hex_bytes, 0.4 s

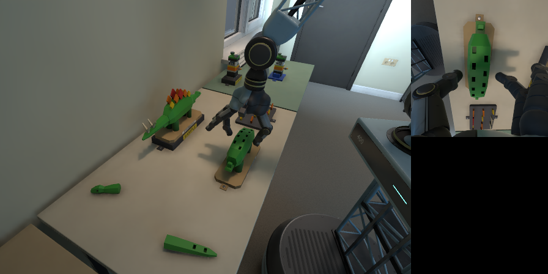R 137 439 582, -5 100 1, -88 -5 47, 73, tips 0 -50 176, 30 113 166, 0 46 178, -30 117 163. Base. Camera 569, 2 61 79, 100 -2 0

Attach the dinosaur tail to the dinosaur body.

9B283D5F081781A5DA86D80080F7FE8008547B980080080080081E7E6800800800
